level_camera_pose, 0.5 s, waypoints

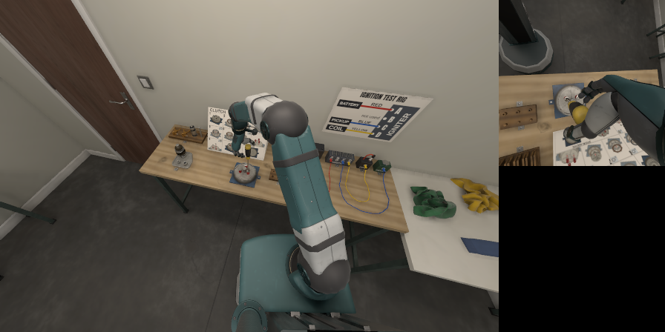R -9 647 576, 52 80 30, -70 60 -39, 67, tips 15 6 124, 24 87 125, 7 87 125. Base. Head 1 54. Camera 925, 0 81 59, 100 0 0
R498662394552580530430560461067t500500500i500500500m500500500 B500500500 E500500

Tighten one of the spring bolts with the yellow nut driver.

R499662394504580560494560420067 E499500
